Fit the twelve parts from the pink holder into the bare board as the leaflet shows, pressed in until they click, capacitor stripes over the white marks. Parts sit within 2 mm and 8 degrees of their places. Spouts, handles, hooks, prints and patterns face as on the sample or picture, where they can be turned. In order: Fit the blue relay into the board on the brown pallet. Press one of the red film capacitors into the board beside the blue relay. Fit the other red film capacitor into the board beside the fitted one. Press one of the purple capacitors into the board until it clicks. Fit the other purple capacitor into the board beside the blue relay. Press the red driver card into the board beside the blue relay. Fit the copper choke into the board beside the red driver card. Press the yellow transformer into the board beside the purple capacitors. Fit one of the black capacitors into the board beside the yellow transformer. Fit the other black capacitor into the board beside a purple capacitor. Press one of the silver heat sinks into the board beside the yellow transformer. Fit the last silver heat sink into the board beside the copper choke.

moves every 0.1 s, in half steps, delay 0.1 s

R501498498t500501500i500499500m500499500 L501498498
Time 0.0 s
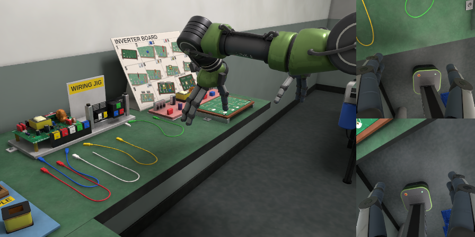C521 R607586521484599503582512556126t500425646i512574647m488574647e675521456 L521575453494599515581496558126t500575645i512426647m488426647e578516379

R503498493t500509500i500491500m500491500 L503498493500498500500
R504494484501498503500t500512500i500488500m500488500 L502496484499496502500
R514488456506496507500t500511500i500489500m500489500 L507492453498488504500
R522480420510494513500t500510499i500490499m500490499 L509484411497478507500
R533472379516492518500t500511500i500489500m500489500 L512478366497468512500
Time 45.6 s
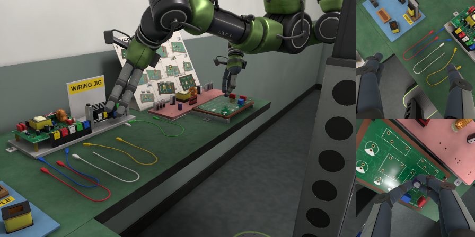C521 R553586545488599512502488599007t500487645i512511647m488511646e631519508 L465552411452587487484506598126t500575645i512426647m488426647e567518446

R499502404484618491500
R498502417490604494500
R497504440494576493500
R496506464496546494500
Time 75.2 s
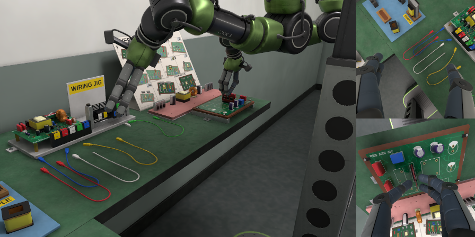C521 R552585546484599495428485433013t500485645i512515646m488514646e632520516 L465552411452587487484506598126t500575645i512426647m488426647e567518446

R457484541489614526500
R456492544483624530500
R455496546480626533500
R456496549474626532500
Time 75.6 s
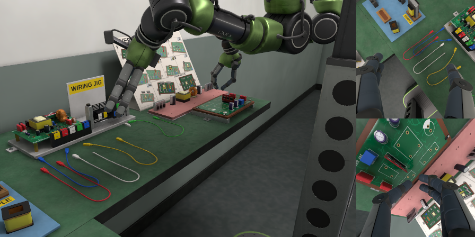C521 R544582553468595505405469492014t500484645i512515646m488515646e626521515 L465552411452587487484506598126t500575645i512426647m488426647e567518446

R454496548468624526500
R454498548461624516500
R451500549455624505500
R450502548452624495500
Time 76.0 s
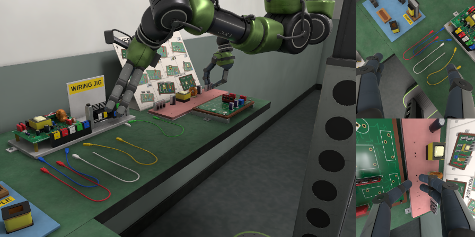C521 R536582561462592514432462563014t500484645i512515646m488515646e619521517 L465552411452587487484506598126t500575645i512426647m488426647e567518446

R447502549452626486500
R450502548453626483500
R450502548460628481500
R453502545466626484500
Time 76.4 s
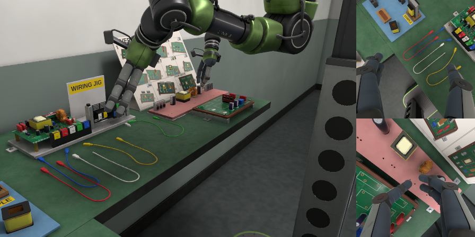C521 R527583570479597510494488599014t500484645i512515646m488515646e606521526 L465552411452587487484506598126t500575645i512426647m488426647e567518446

R458502539475612483500
R468506530481590483500
R479508519487560484500
R489510511490534487500
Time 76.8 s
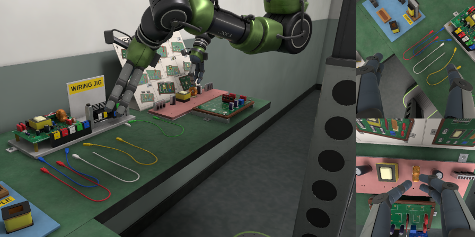C521 R520584577494600503553500585014t500484645i512515646m488515646e599519533 L465552411452587487484506598126t500575645i512426647m488426647e567518446

R496508505493514491500
hold
hold
hold
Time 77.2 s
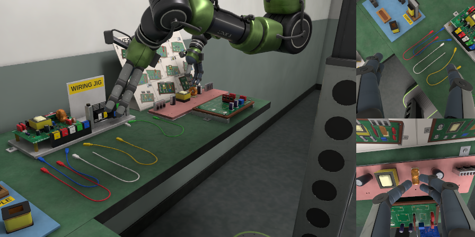C521 R519585578500600499562500579014t500484645i512515646m488515646e595518536 L465552411452587487484506598126t500575645i512426647m488426647e567518446

hold
R503502499t500494500i500506500m500506500
R501506498
R501510498
R501512498
R503518499
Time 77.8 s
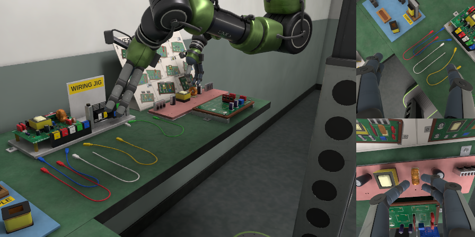C521 R519586578500600500561500579024t500479645i512520646m488520646e595518536 L465552411452587487484506598126t500575645i512426647m488426647e567518446

R503524499
R503524499
R503520499
R500512500
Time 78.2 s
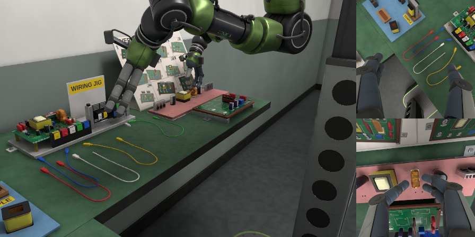C521 R519590577500600499561500579026t500478645i512521646m488521646e595518536 L465552411452587487484506598126t500575645i512426647m488426647e567518446

hold
hold
hold
R503498499t500504500i500496500m500496500
Rt500505500m500495500
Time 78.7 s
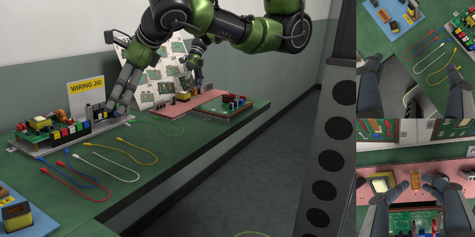C521 R519592578500600500561500579026t500478645i512521646m488521646e594518537 L465552411452587487484506598126t500575645i512426647m488426647e567518446

Rt500505500i500495500
Rt500505500i500495500m500495500
Rt500505500i500495500m500495500
Rt500503500i500495500m500495500
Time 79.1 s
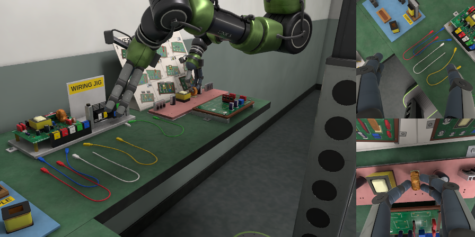C521 R519592578500600500561500579015t500484646i512516647m488516647e594518537 L465552411452587487484506598126t500575645i512426647m488426647e567518446

Rt500502499i500499499m500499499
Rt500505497i500497498m500497498
Rt500509496i500495498m500495498
Ri500494498m500494498
R503496499
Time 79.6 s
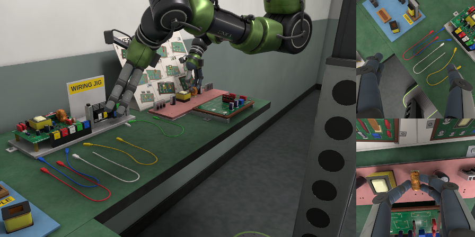C521 R519592578500600500561500579013t500485645i512515646m488515646e594518537 L465552411452587487484506598126t500575645i512426647m488426647e567518446

R503486499i500493498
R506472496
R522458483501500498500
R545452469
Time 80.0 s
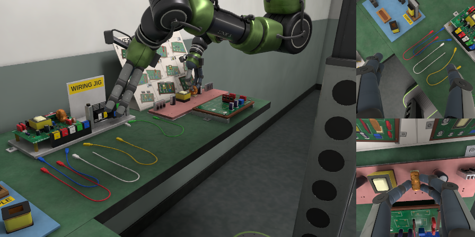C521 R520590578500600500561500579013t500485645i512515647m488515646e595518536 L465552411452587487484506598126t500575645i512426647m488426647e567518446

R581464445503500499500
R609478426503500499500
R630492411503500497500
R636498407503500497500
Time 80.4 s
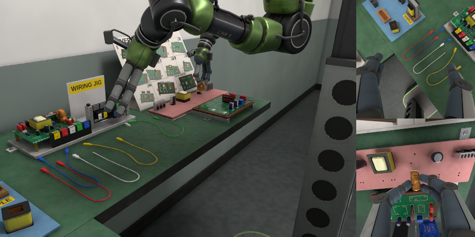C521 R530584570500600501561499579012t500485645i512515647m488515646e606521527 L465552411452587487484506598126t500575645i512426647m488426647e567518446

R629500413503500497500
R611500425
R581502447
R548506468501500498500
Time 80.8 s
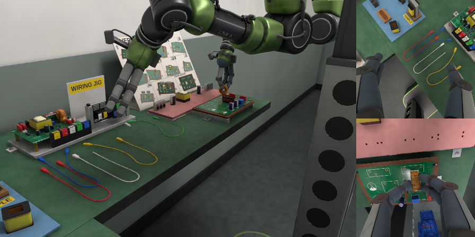C521 R552583555502600503561497579012t500485645i512515647m488515646e626520509 L465552411452587487484506598126t500575645i512426647m488426647e567518446

R523508486
R509508495
hold
hold
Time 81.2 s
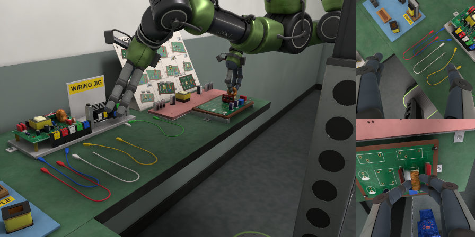C521 R559584551502600504561496579012t500485645i512515647m488515646e631519504 L465552411452587487484506598126t500575645i512426647m488426647e567518446

hold
R501500498
hold
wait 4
R500502500
